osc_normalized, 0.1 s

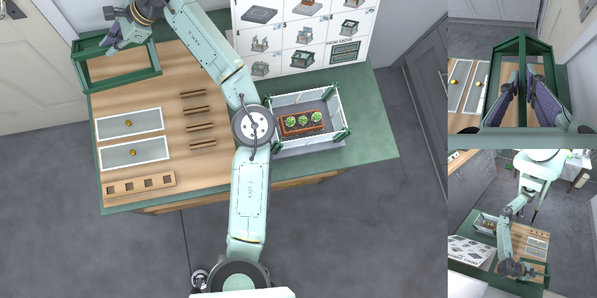R 842 286 182, -15 70 -70, 98 20 0, 12. Base. Camera 354 26 1035, 22 -2 -98, -7 -100 1

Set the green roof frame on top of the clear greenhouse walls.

[-0.029, -0.077, 0.103, 0.000, 0.000, 0.000, 1.00, 0.000, 0.000, 0.000]
